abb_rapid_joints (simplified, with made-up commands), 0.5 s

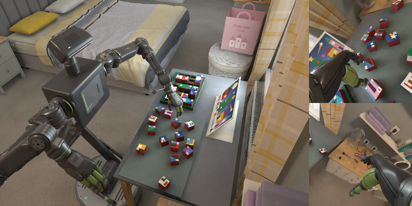R joints 99 94 -59 120 -87 91 -154, 351 -409 1177, 0 -1 -100, 100 0 0, 96, tips 15 -12 123, 21 106 124, 4 106 125, -13 107 122, -28 104 102. L joints 68 76 -92 114 61 -36 23, 440 297 860, 0 0 -100, -89 45 0, 55, tips 15 -12 125, 24 -82 126, 6 -82 126, -10 -40 66, -21 -39 60. Torso joints 434. Base. Camera 739 -706 1909, -29 67 -68, 93 36 -4
T_ROB_R: MoveAbsJ [98.9,93.8,-59.2,120.0,-87.4,91.4,-153.5], v10, fine, tool0;
T_ROB_R: g_MoveTo 96.0;
T_ROB_R: Set_thumb [15.0,-12.0,123.1];
T_ROB_R: Set_index [21.1,105.6,124.2];
T_ROB_R: Set_middle [4.0,106.3,125.3];
T_ROB_R: Set_ring [-12.5,106.7,121.6];
T_ROB_R: Set_little [-28.1,104.4,102.2];
T_ROB_L: MoveAbsJ [68.4,75.6,-92.4,113.5,60.7,-35.5,22.9], v10, fine, tool0;
T_ROB_L: g_MoveTo 55.4;
T_ROB_L: Set_thumb [14.9,-11.7,124.8];
T_ROB_L: Set_index [23.9,-82.0,125.8];
T_ROB_L: Set_middle [6.3,-82.1,125.6];
T_ROB_L: Set_ring [-9.8,-40.0,66.1];
T_ROB_L: Set_little [-21.1,-38.8,59.7];
Set_torso [434.5];
Set_base [0.0,0.0,0.0];

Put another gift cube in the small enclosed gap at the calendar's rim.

T_ROB_R: MoveAbsJ [98.9,93.9,-59.2,120.1,-87.4,91.3,-153.5], v10, fine, tool0;
T_ROB_R: Set_thumb [14.9,-12.0,123.1];
T_ROB_L: MoveAbsJ [69.1,56.4,-93.1,115.1,54.6,-42.1,26.0], v300, fine, tool0;
T_ROB_L: g_MoveTo 55.6;
T_ROB_L: Set_thumb [14.9,-11.5,124.8];
T_ROB_L: Set_index [23.9,-82.2,125.8];
T_ROB_L: Set_middle [6.3,-82.3,125.6];
T_ROB_L: Set_ring [-9.9,-39.9,66.0];
T_ROB_L: Set_little [-20.9,-38.7,59.8];
Set_base [0.0,0.2,0.0];
